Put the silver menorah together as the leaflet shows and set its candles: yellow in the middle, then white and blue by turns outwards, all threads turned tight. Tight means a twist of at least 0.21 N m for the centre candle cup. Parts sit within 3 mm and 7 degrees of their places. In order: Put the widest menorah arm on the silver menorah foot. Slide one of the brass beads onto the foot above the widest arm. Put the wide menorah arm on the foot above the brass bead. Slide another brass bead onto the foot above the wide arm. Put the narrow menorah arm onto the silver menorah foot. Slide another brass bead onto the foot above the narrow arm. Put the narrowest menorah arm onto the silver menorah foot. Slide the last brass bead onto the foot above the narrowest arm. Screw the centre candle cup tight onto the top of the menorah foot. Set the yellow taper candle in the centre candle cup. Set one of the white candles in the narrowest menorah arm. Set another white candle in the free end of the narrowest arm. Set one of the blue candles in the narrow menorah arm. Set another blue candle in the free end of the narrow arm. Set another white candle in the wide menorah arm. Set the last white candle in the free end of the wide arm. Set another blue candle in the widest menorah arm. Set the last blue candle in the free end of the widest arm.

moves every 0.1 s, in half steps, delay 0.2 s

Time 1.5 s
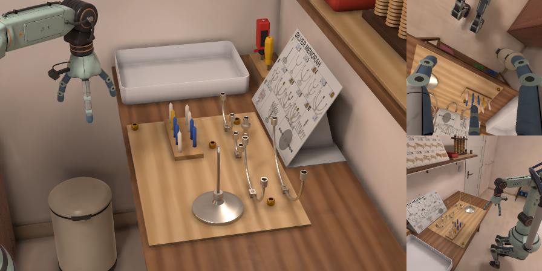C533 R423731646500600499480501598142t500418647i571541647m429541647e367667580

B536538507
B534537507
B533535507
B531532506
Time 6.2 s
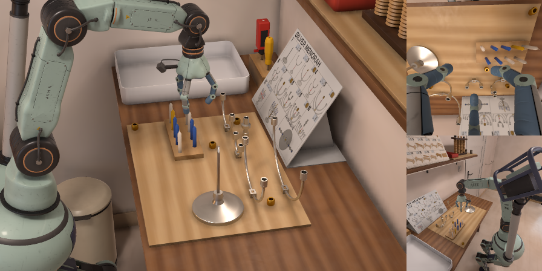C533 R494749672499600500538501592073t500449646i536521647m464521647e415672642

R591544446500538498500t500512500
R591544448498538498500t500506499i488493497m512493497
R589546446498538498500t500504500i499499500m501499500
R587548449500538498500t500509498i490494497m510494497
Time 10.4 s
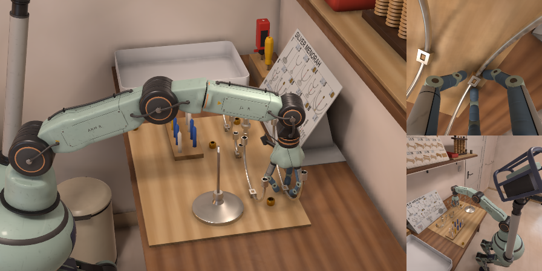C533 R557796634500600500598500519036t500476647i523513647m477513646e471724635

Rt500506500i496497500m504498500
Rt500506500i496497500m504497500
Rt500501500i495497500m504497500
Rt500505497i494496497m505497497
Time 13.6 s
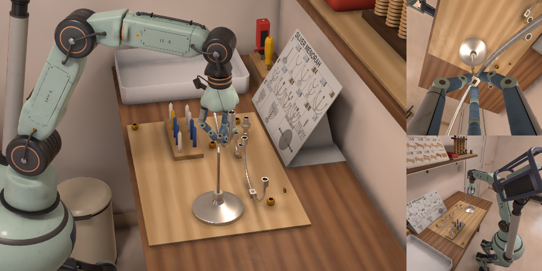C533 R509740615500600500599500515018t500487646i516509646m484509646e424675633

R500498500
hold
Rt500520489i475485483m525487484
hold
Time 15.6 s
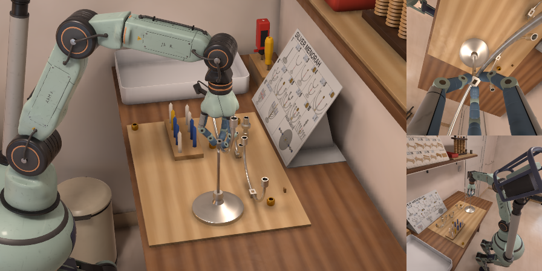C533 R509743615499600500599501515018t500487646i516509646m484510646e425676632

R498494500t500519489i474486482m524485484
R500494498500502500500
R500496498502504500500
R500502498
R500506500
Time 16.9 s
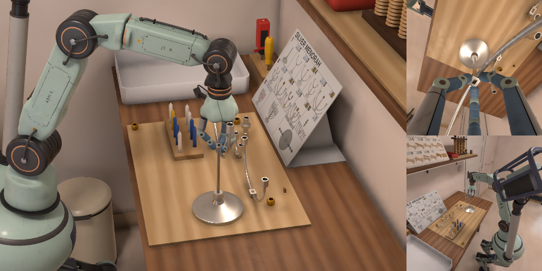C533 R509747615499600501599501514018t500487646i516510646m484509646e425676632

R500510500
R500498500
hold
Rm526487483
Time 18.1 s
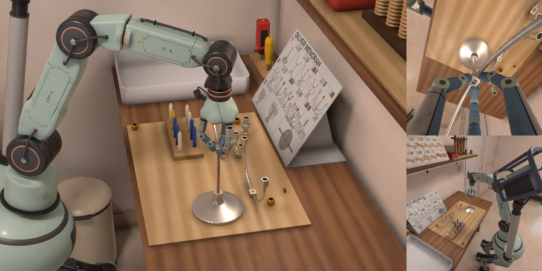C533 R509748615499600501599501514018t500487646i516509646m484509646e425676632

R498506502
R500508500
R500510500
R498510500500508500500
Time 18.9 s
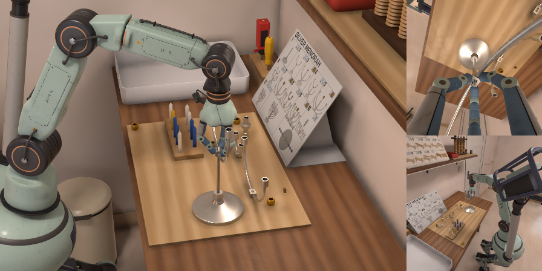C533 R509750615500600500599500515018t500487646i516510646m484510646e424676633

hold
hold
hold
R500512500500494500500
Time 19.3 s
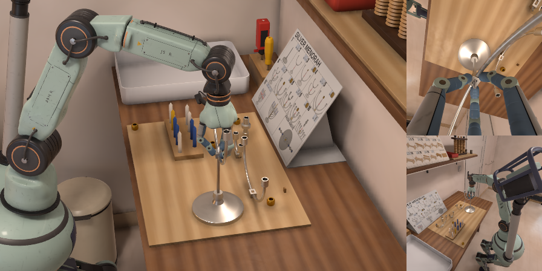C533 R509751615500600499600500507018t500487646i516509646m484510646e424676633

R500528500500488500500
R500542500500482500500
R498550500500480500500
R498554500500478500500
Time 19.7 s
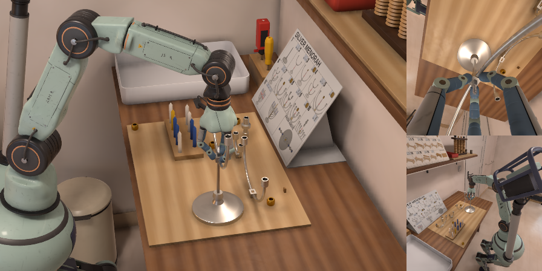C533 R509756615500600500599500513018t500487646i516509646m484510646e425676633

R500550500500478500500
R500540500500482500500
R500530500500488500500i476484483
R500516500
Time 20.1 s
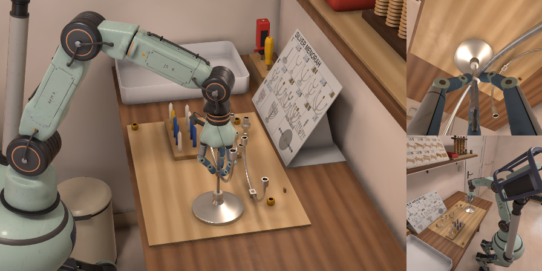C533 R509767615500600500596500528018t500487646i515510646m483509646e427677632

hold
hold
hold
R500498500500498500500m527489483
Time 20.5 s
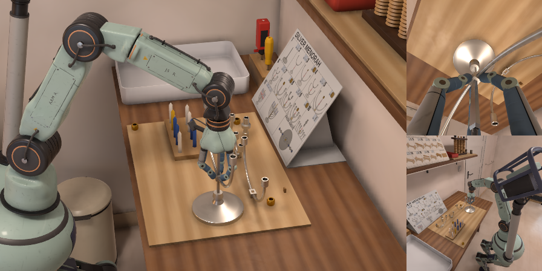C533 R509770615500600500595500532018t500487646i515511645m483508646e429678632

hold
Rt499519489i477482483
hold
R500498500500500500500
R500498500500508500500t499519489i478482484m528490483
R500498500500516500500
R500498500500520500500
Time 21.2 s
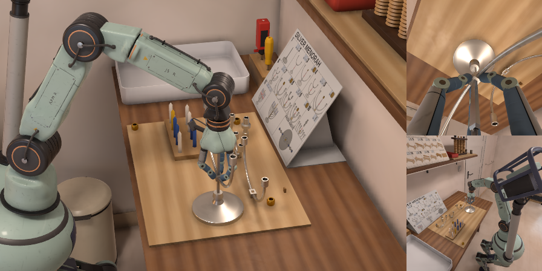C533 R509770615500600500595500532018t500487646i515511645m483508646e429678632

R500498500500518500500
R500498500500510500500
R498498500500504500500
hold
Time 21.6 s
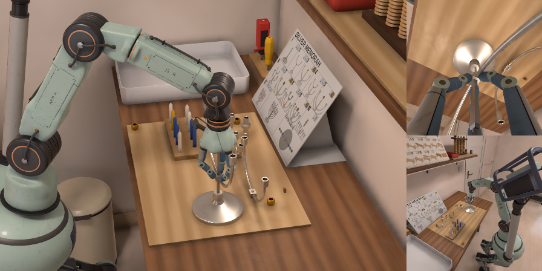C533 R509770615500600499598500519018t500487646i517509646m485510646e429678632

Rt499519489i475485483m525487483
hold
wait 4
R500498500500506500500
R500498500500512500500
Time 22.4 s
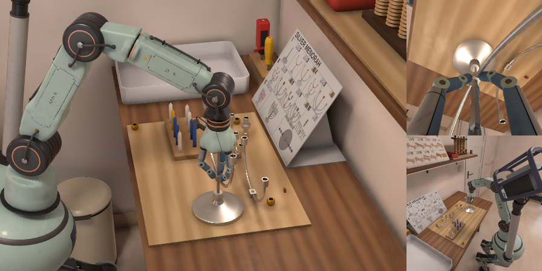C533 R509770615500600499599500517018t500487646i517509646m485511646e429678632

Ri474486483m525486483
R500498500500504500500
hold
hold
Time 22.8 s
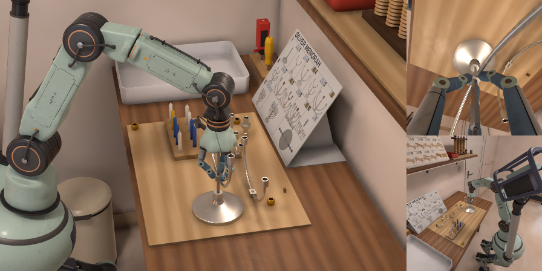C533 R509770615500600499599500512018t500487646i517508646m485511645e429678632

hold
R498500500t500510495i486493493m513492493
Rt500501500i499500500m501500500
R500498500t500498500i502501500m498501500
Rt500496500i503501500m497502500
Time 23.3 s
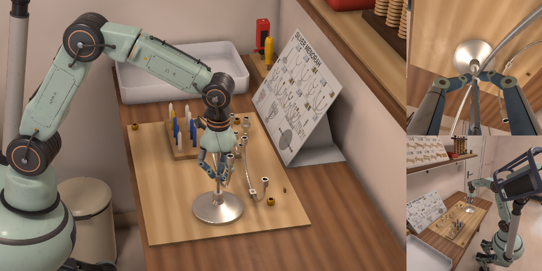C533 R509770615500600499599500511018t500487646i517509646m485511646e429678632

Rt500491500i504503500m495502500
Ri502502500m497501500
Rm498500500
Rt500498500
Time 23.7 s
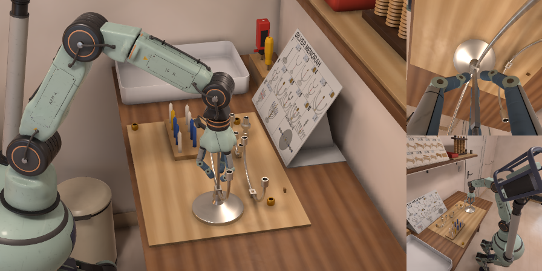C533 R509770615500600499599500511026t500482646i520510646m482512646e429678632

Rt500499500m499499501
hold
hold
hold
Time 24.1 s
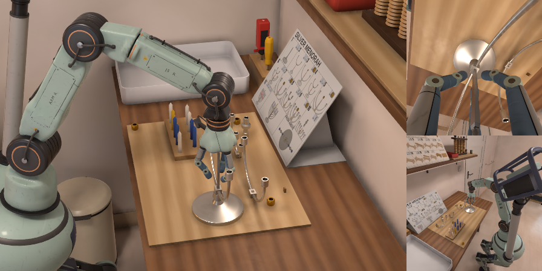C533 R509770615500600499599500511032t500476647i521512646m480512646e429678632

hold
hold
hold
R500476500
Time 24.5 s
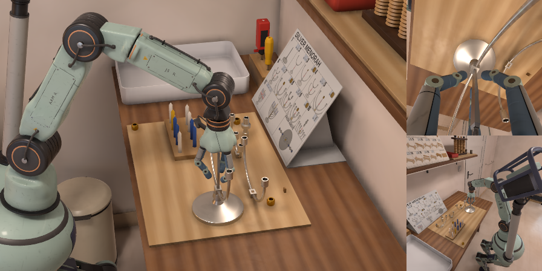C533 R509770615500600499599500511032t500476647i521512646m479512647e429678632

R500448500t500497500i503502500m497502500
R498420502
R497404505
R495396507500498500500t500499500
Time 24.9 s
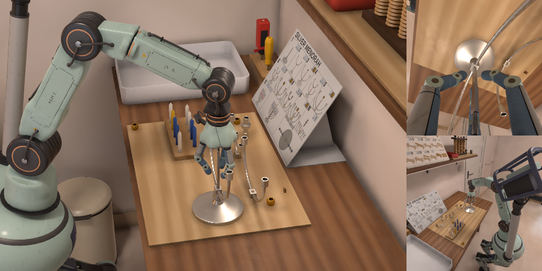C533 R509764615500600499599500511033t500475647i521512646m479512647e427677632

R494392509
R489396517
R483398524
R473410538
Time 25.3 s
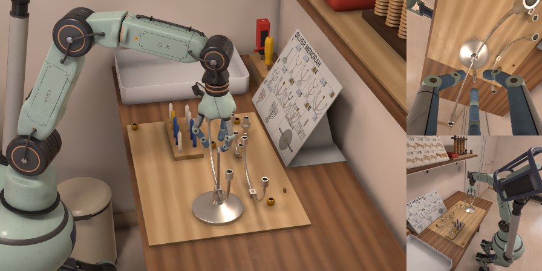C533 R508745616500600499599500512039t500473647i524513646m476514647e422675633

R466428552
R457464568500498500500
R450500580
R448528583
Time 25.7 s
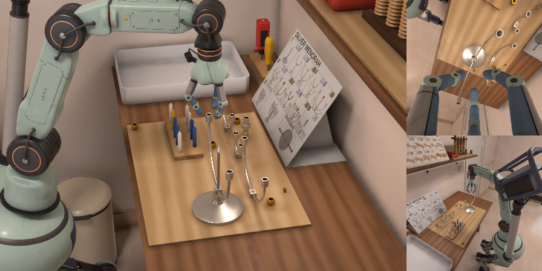C533 R503723625500600499599500512039t500473647i524513646m476514647e417672635

R450546580
R450554580502498502500
R450554580
R449554578
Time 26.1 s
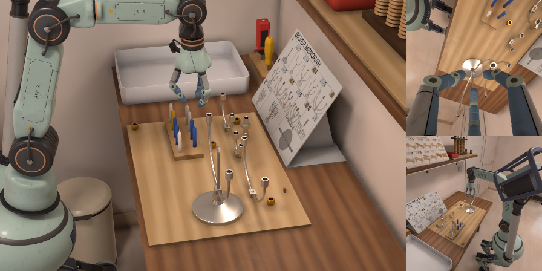C533 R492727642500600498599500513039t500473647i524513646m476514647e405669637

R449554578
R449554578
R450554580
R452554580
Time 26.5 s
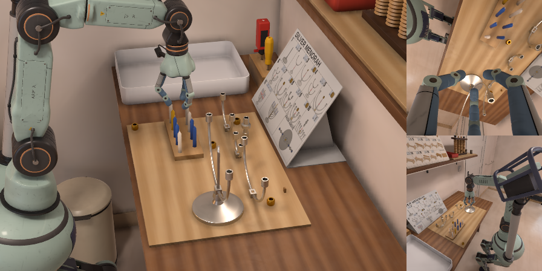C533 R481739659500600499599500513039t500473647i524513646m476514647e398668636

R453556578502498502500
R451556578
R449556578
R451556578
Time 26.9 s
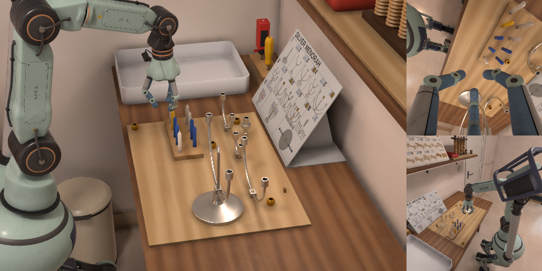C533 R470751676500600499599500514039t500473647i524513646m476514647e397667634

R453558578502498500500
R453560576
R453562576
R453562576
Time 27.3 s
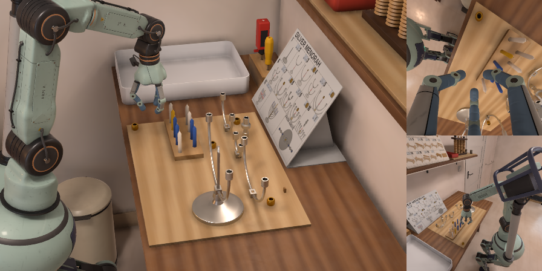C533 R459764694500600499599500515039t500473647i524513646m476514647e402668637

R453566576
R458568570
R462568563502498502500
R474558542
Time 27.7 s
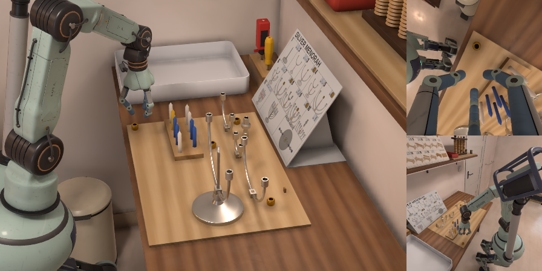C533 R449777710501600498599500515039t500473647i524513646m476514647e409671647

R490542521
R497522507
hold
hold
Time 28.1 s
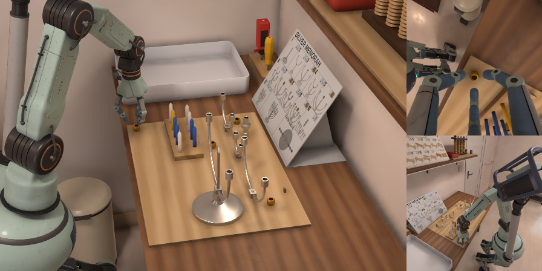C533 R443790719500600499599500516039t500473647i524513646m476514647e413675657

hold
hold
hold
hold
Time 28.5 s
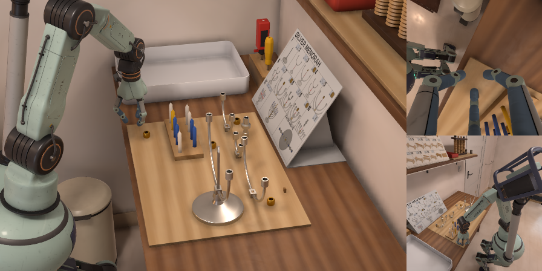C533 R443791719500600499599500516039t500473647i524513646m476514647e414675657

hold
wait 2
R509488492
R518476480
R538478457
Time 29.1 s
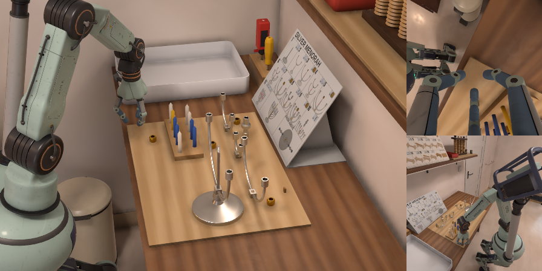C533 R443790719500600499599500516039t500473647i524513646m476514647e413675657

R554486437
R561498430498500500500
R556508435
R538518459
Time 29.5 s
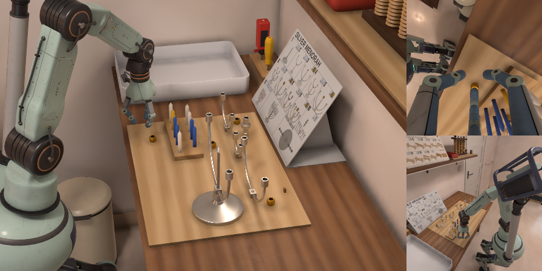C533 R452786709500600500599500516039t500473647i524513646m476514647e413673651

R517524482
R505520495
hold
hold
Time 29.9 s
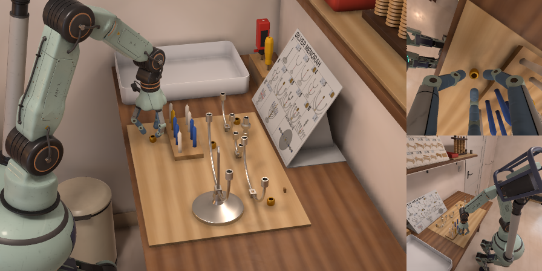C533 R459790701499600499599501516039t500473647i524513646m476514647e414673650

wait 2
R500502500
R500506500
R500510500
R500512500
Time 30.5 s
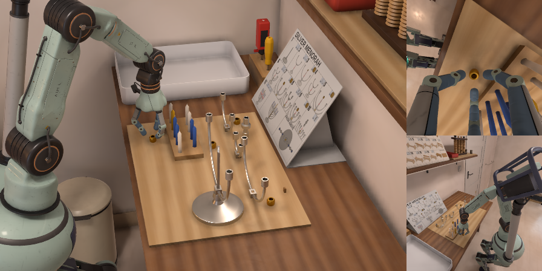C533 R459791701500600499599500516039t500473647i524513646m476514647e415673650

R500512500
R500512500
R500512500
R500512500
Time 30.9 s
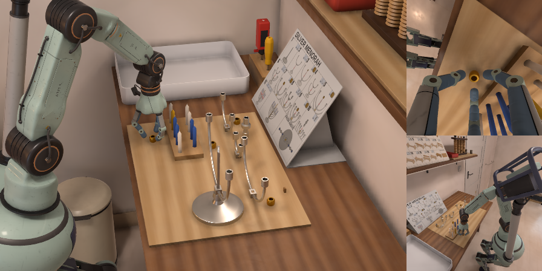C533 R459793701500600499599501516039t500473647i524513646m476514647e416674651

R500510500
hold
hold
hold
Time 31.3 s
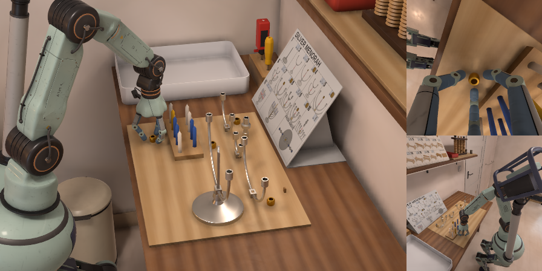C533 R459795701500600499599501516039t500473647i524513646m476514647e417675653

hold
R498502500t500505500i496498500m505497500
hold
Rt500505500i496498500m505497500
Rt500505500i496498500m505497500
Rt500505500i496498500m505497500
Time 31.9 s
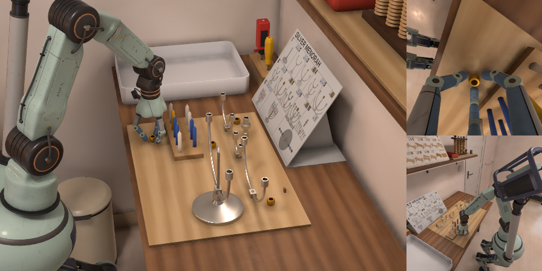C533 R459796701500600499599500516031t500477647i521512646m480511647e417675653

Rt500505500i496498500m505497500
Rt500505500i496498500m505497499
Rt500501500i496498500m501499499
Rt500504498i496498498m506497497
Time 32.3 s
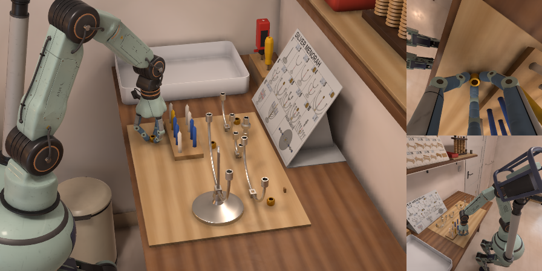C533 R459796701500600499599500516021t500483647i517510647m485509647e417675653

Rt500508496i490494495m512493494
Rt500512494i487492492m516491491
Rt500509495i489493494m513493493
Rt500509496m512493494
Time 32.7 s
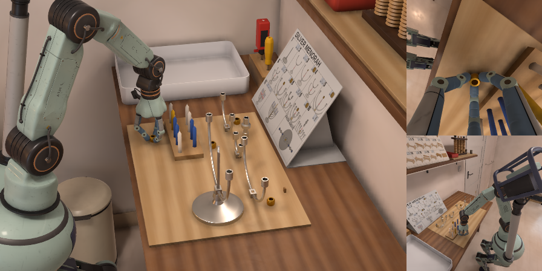C533 R459796701500600499599500516018t500484647i516509646m486508647e417675653

hold
hold
R505478493
R511456483
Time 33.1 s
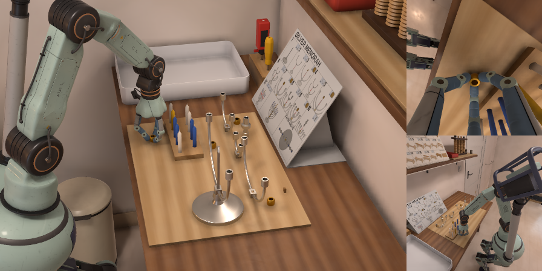C533 R459796701500600499599501516017t500484646i515509646m486508647e417675653

R521440463
R533434442
R542432430m513493493
R545434425t500511495i487493493m514492492
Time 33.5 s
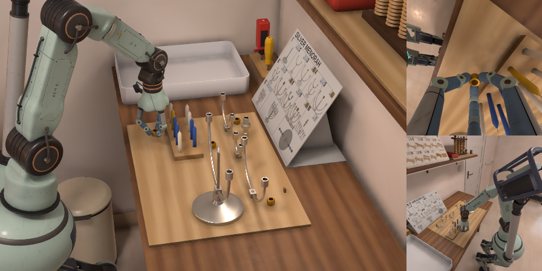C533 R462786695500600499599500516017t500484646i515509646m486508647e413672648

R545438425t500512494i486492492m516491491
R545440423t500513493i485491491
R545442423t500513494
R547440423t500512494m517490490
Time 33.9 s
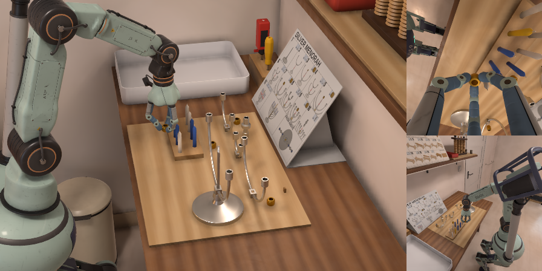C533 R472772679499600500599501516017t500484646i515509646m486508647e406669640

R547442422
R546442421
R548444420
R548444420
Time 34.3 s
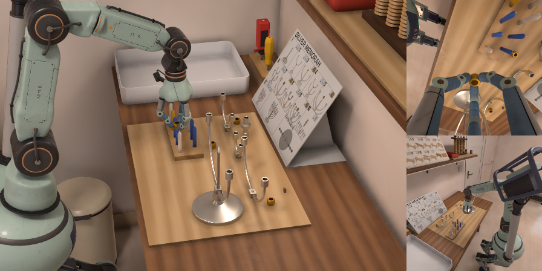C533 R481759662499600500599501516017t500484646i515509646m486508647e403669638

R548446420
R546450421
R548450420
R550452418
